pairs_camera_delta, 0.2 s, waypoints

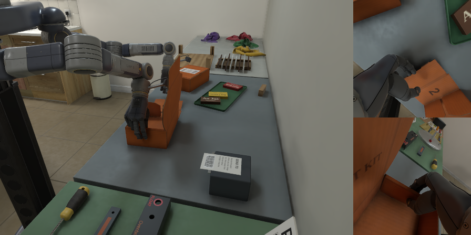R -120 63 898, 9 91 41, -20 42 -89, 4, tips 15 39 122, 24 58 125, 6 58 124, -10 44 55, -22 41 51. L -43 -116 1235, -16 85 -50, -10 -52 -85, 35, tips 15 -22 124, 23 -70 125, 7 -75 125, -10 -40 66, -21 -39 59. Base. Camera 539, -1 -88 -48

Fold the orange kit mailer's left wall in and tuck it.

R: position x=+0 y=+8 z=+6 rotation rx=+0.4 ry=+0.1 rz=-0.3 grip=-4 thumb thumb_x=+1 thumb_y=+12 thumb_z=-4 index index_x=-1 index_y=-7 index_z=-2 middle middle_x=+0 middle_y=-7 middle_z=-3 ring ring_x=+0 ring_y=+0 ring_z=+1 little little_x=+1 little_y=+0 little_z=+1 | L: position x=+0 y=+4 z=-7 rotation rx=-1.2 ry=+0.2 rz=+0.2 grip=-3 thumb thumb_x=+0 thumb_y=+0 thumb_z=+0 index index_x=+0 index_y=-1 index_z=+0 middle middle_x=-1 middle_y=+8 middle_z=+0 ring ring_x=+0 ring_y=-1 ring_z=+0 little little_x=+0 little_y=+0 little_z=+0 | base forward=+0 left=+0 turn_left=+0.0
